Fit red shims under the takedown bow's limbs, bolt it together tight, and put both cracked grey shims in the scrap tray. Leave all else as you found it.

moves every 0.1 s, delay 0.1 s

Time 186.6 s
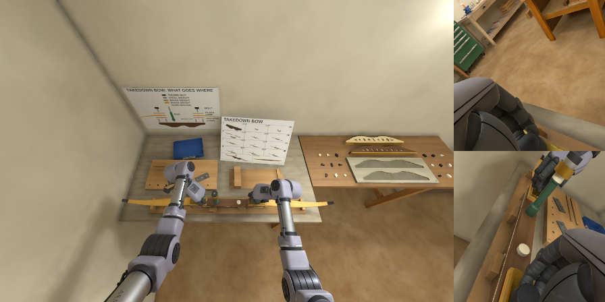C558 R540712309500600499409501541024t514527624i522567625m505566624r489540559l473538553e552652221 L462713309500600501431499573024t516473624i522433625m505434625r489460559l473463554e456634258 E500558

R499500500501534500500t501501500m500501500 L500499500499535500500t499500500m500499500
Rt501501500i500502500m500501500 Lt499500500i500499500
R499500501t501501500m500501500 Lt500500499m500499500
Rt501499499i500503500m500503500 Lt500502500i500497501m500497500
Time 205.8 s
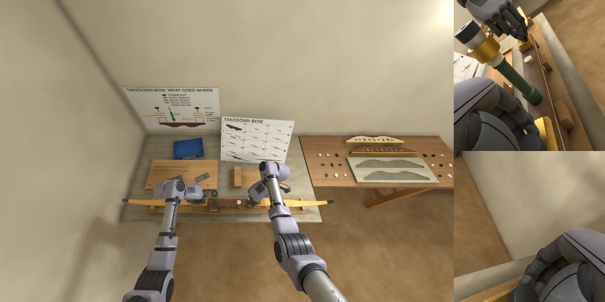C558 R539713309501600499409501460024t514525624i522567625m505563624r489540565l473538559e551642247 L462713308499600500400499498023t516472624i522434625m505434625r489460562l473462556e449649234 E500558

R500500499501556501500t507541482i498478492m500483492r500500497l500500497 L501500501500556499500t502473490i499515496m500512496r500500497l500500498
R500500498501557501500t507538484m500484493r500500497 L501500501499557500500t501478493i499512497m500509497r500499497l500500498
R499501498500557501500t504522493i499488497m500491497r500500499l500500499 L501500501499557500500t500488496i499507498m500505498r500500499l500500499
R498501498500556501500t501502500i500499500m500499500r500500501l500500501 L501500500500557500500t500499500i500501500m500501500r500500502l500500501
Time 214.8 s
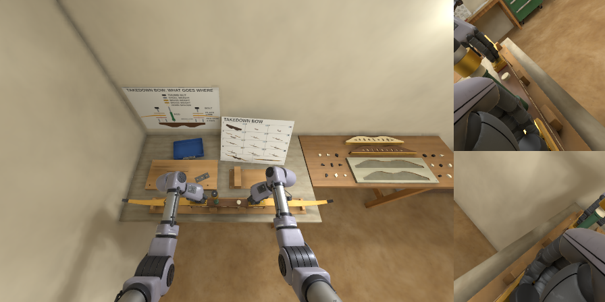C558 R540713309501600499400501492023t514527624i522567625m505564624r489540560l473537555e554647238 L462713309500600501405499530023t516473624i522434625m505435625r489460561l473462555e450644243 E500558

R499500500500556501500t503514496i499492498m500496498r500500498 L500499500499556500500t500486496i499507498m500508497
R499500500501557501500t501505499i500497499m500498499r500500501l500500501 L501500500500558500500t500495499i500502500m500503499r500500501l500500501
R499500500501552501500t499500500i500501500m500500499 L501499500500553500500t501500500i500499500m500500499
R499500500501533500500m500501500 L501499500499534501500t500500499m500499500
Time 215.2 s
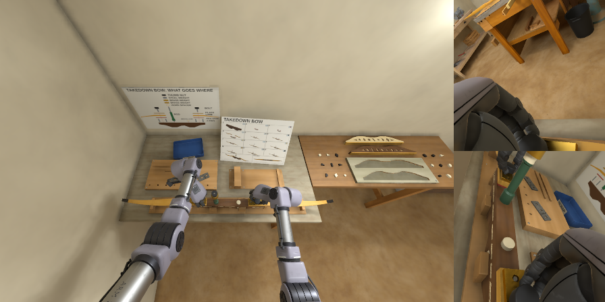C558 R540713309500600499424500565026t513525624i522567625m505565624r489540560l473537555e550653217 L462713309501600501455500589026t516474624i522433625m505434625r489460561l473462555e458630262 E500558

R499500500501514500500t501501500i500501500m500501500 L500499500499514501500t499500500
Rt501500500i500501500m500501500 Lt499500500i500499500m500499500
Rt502499499i500503500m500503500 Lt500502500i500497500m500497500
R499500500t502494499i501506500m500507500r500500502l500500501 L500500500t500506500i501493500m500493500r500500502l500500501
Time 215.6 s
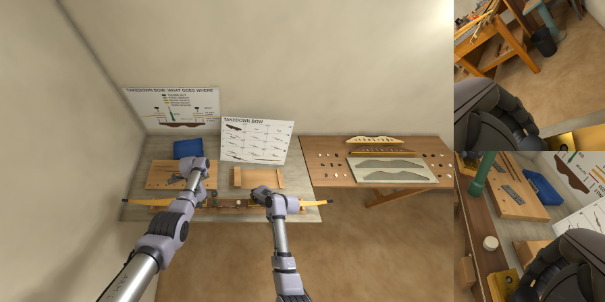C558 R540713309499600500433500574029t513523624i522569625m505567624r489540560l473537556e548653214 L462713309500600500466500594030t516476624i522431625m505432625r489460561l473462555e460627265 E500558

Rt502494500m500506501r500499504l500500502 Li500495500r500500503l500500503
Rt502496500i500503500m500504501r500500504l500500503 Lt499503500r500500504
R500500500500493500500t501500501m500502501r500500503 L500500500500493500500l500500502
R500501500500472500500t500501500r500500502 L500500500500472500500l500500501
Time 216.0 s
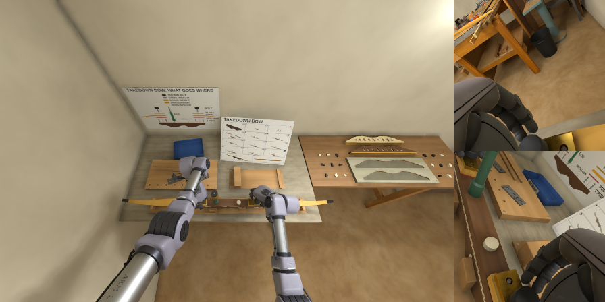C558 R540713309499600500430500572040t515518624i523574625m505573625r489540564l473537559e548653215 L462713309500600500463500593040t515481624i523426625m505426625r489460565l473462558e459627264 E500558

R500500501500453499500l500500501 L499501500500453500500t500499500r500500501l500500501
R500500501500445500500r500500501 L499501500500445500500
R500500500499444500500 L500500500500445500500
R501500500499443500500 L500500499500444499500
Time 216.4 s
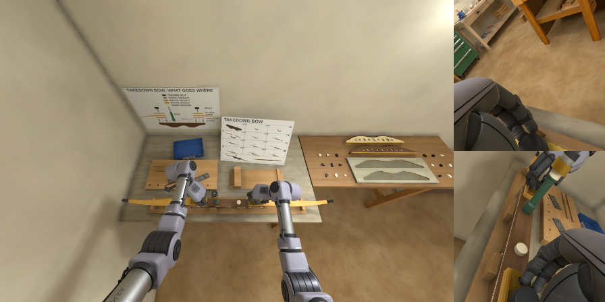C558 R540713310501600501400501505040t515519624i523574625m505574625r489540566l473537559e554649234 L462713309499600500410499543039t515480624i523426625m505426625r489460566l473462559e451642247 E500558

R499501496498444500500 L500500499501444499500
R499501496499444500500 L500501497500444499500
R500500500499443500500t500502500i500498500m500498500 L500500499501443499500t500498500i500502500m500503500
R500500500499444500500t500504500i500495500m500496500 L500500500501443500500t500496500i500504500m500505500
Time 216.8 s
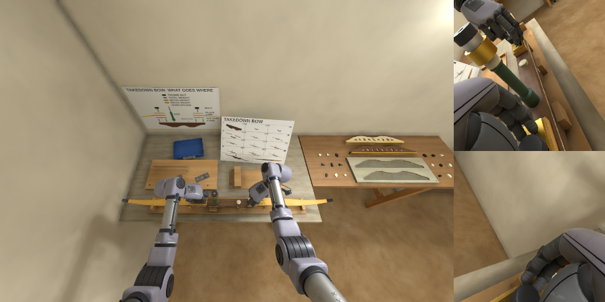C558 R540713309500600500429500430038t515520624i523574625m505573625r489540566l473537559e548636256 L462713309499600499407499463038t515480624i523426625m505427625r489460566l473462559e450651225 E500558

R500499499499451499500t500504500m500496500 L500500499501450500500t500496500i500504500m500505500
R500498499500470499500t500504500i500495500m500496500 L500500500501471499500t500496500i500504500m500505500
R500499500500496499500t500504500i500496500m500496500 L500500501501497500500t500497500i500504500m500504500
R500501500500526499500 L500500501501526501500t500497500i500504500
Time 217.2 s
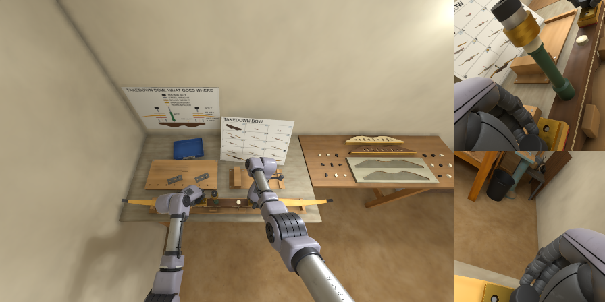C558 R539713309500600500464500407028t515524624i522568625m505567625r489540566l473537559e542628264 L462713309500600500430500428028t515475624i522431625m505433625r489460566l473462559e455653215 E500558

R500501501500547499500m500499500 L501500500500546500500i500501500
R500501500500555500500t502520495i499489497m500492497r500500498l500500498 L499500500500555500500t502479494i499508498m500509496r500500498l500500499
R500500500500556501500t504535486i499481494m500484493r500500497 L499500501500556500500t503464485i499516494m500517492r500500497l500500497
R501500499500557501500t505537484i498480493m500484493r500500497l500500497 L500499500500557499500t503463484i499518494m500518492r500500497
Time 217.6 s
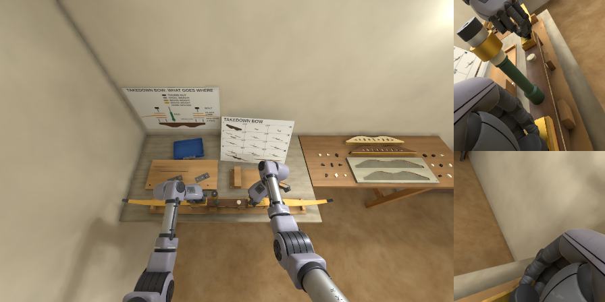C558 R540713309501600500411501455023t514527624i522567625m505564624r489540564l473537558e551642248 L462713309499600501400499493024t516473624i522433625m505434625r489460564l473462558e448649233 E500558

R500500499500557501500t506534486m500485494r500500497 L501499500499557499500t503466486r500500497l500500498
R499500500501556501500t506529489i499483495m500487495r500500497l500500498 L501499500499556500500t503468487m500517493r500500497l500500498
R499500500501557500500t504518494i499490497m500492497r500500499 L501499500499557501500t502479493i499511497m500511496r500500499
R499500499501557500500t500505499i500498500m500499500r500500501l500500501 L501499500500557500500t500495499i500503500m500503500r500500501l500500501
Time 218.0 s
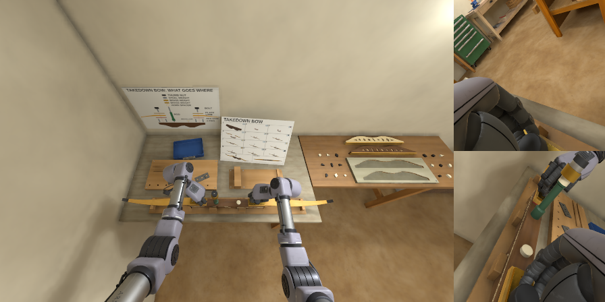C558 R540713309501600499407501535023t514527624i522567625m505564624r489540561l473537556e553652225 L462713309500600501427499569023t515472624i522433625m505435625r489460561l473462555e454636255 E500558

R499500499501550501500t499501500i500501500m500501500r500500502 L501499499499550500500t500500499i500499500m500499500r500500502
R499499499501530501500t500501500m500501500 L501499499499530501500t499500500
R499500500501504500500t501501500i500501500m500501500 L500499500500504501500t499500500i500499500m500499500
R499500501500474500500t501500499i500501500m500501499 L500500500500474501500i500499500m500499500
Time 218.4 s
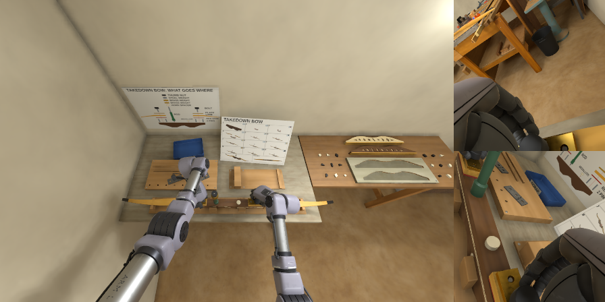C558 R540713309500600500430500571027t512524624i522568625m505566625r489540563l473537557e548653215 L462713309500600500463500593028t515475624i522432625m505433625r489460563l473462557e459628264 E500558

R499500501500454500500t501498499i500504500m500504499 L500500500500453500500t500502500i500496500m500496500
R500500501500445500500t502495500i501507500m500507500r500500501l500500501 L499500500500445500500t501505500i501494500m500494500r500500501l500500501
R500500500500443500500t502495500i500505500r500500502l500500502 L499501499500443500500r500500502l500500502
R500500500500442500500t502497500m500504501r500500503 L500501499500443499500t500503500i500498500m500497500r500500503
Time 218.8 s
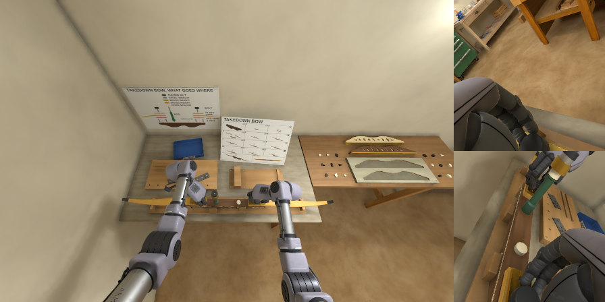C558 R540713309501600501400501506038t514520624i523574625m505572625r489540564l473537558e554649233 L462713309499600500410499544037t515479624i523426625m505428625r489460564l473462558e451642247 E500558

R500500498499442500500 L500500499500443499500
R500500498499444500500t500501501l500500501 L500500498500443499500l500500501
R500500500499443500500t500503501i500498500m500498500 L500500500501442499500t500497500i500502500m500503500
R500500500499443499500t500505500i500495500m500495500 L500501500501443499500t500495500i500504500m500505500
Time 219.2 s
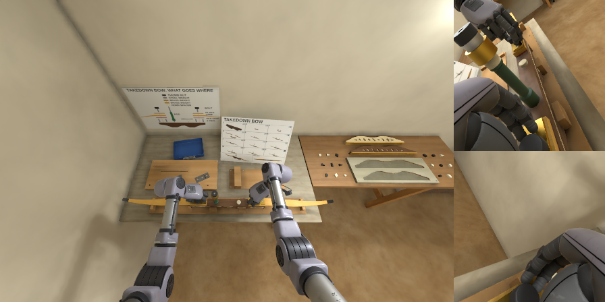C558 R540713309499600501428500430038t515520625i523574625m505573625r489540566l473537559e548637255 L462713309499600499407499463038t515479624i523426625m505427625r489460566l473462559e450651225 E500558

R500499500499450499500t500506500 L500500500501450500500i500504500m500505500
R500499500499470499500t500505500i500495500m500496501 L501500499501470500500t500496500i500504500m500505500
R500499500t500504500i500496500m500496500 L501500500t500496500i500504500
Rt501511497i500494498m500495498r500500499l500500499 Lt500498500i500502500m500501500
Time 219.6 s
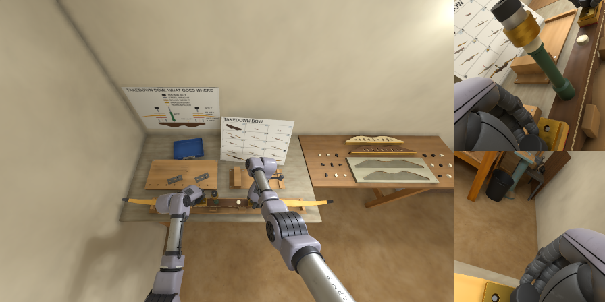C558 R540713309500600500467499406027t515526625i522569626m505568626r489540566l473537559e542627265 L462713309500600500433500425028t515475624i522431625m505433626r489460566l473462559e456653214 E500558

R500500500500507499500t503527490i499486495m500488494r500500497l500500498 L500500500500507500500t501486496i500506498m500507497r500500498l500500499
R500500500500527499500t504536484i498481494m500484493l500500497 L500500500500527500500t502474491i499512497m500513495r500500497l500500497
R500500500500546500500t504533486i499483494m500486494r500500497 L500500501500546500500t502471489i499513496m500514494r500500497
R500500500500555500500i498482495r500500497l500500498 L500500501500555500500t503470489i499514496m500515494r500500497l500500498
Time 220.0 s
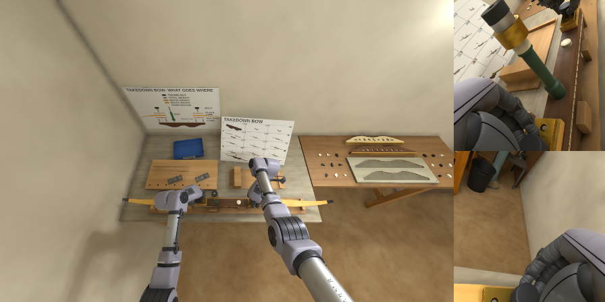C558 R540713309501600500436500423023t514528624i522568625m505565624r489540563l473537557e546634258 L462713308499600500411499454024t516472624i522433625m505434625r489460563l473462557e451652222 E500558

R500500500500557500500t505530488i499483495m500487495l500500498 L500500501500557500500t503469487m500515493r500500497l500500498
R499500500501557501500t504525491i499486496m500489496r500500497l500500498 L500500501500557499500r500500497l500500498
R499500500501556501500t504520494i499488497m500492498l500500498 L501500501499557499500t502473490i499512497m500513495r500500497l500500498
R499500500501556501500t503516496i499491498m500495499r500501497l500501498 L501500500499556500500t501477492i499510497m500511496r500499497l500499498
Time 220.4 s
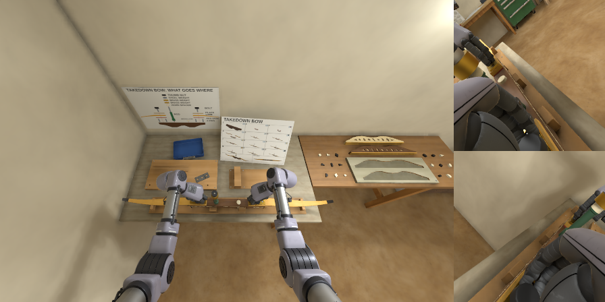C558 R540713309501600499400501495023t514528624i522567625m505565624r489540559l473537554e554648237 L462713309500600501406500535023t516472624i522433625m505434625r489460559l473462555e450644245 E500558

R499500500501556501500t502511498i500494499m500497499r500500499l500500499 L501500500500556500500t501485495i500507498m500507497r500500499l500500499
R499500499501558500500t500503499i500499499m500499499r500500501l500500501 L501500500500557500500t500496499i500502499m500502499r500500501l500500501
R499500500501551500500t500501500i500501500m500500499 L501499500499550501500t500500499i500499500m500500499r500501502
R499499500501529501500i500501500m500501500 L501499499499529501500t499500500m500499500
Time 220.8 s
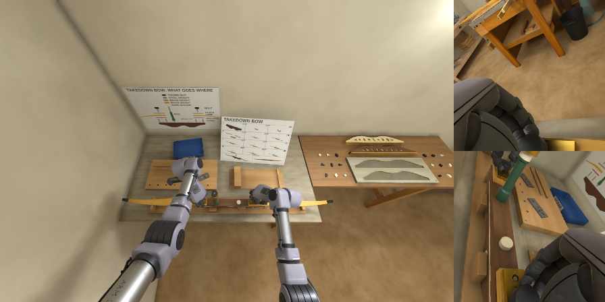C558 R540713309500600499426501568026t513525624i522568625m505566624r489540559l473538554e549653216 L462713309501600500458500591026t516474624i522432625m505433625r489460559l473462555e458629263 E500558

Rt501501499i500502500m500501500 L501499499500511501500t499500500i500499500r500500501
R499500500t501501499i500502500m500501500 Li500499500m500499500
Rt501498499i500504500m500504500 Lt500502500i500496500m500496500
Rt502494499i501506500m500507500r500499503l500500502 Lt500505500i501495500m500494500r500500502l500501502
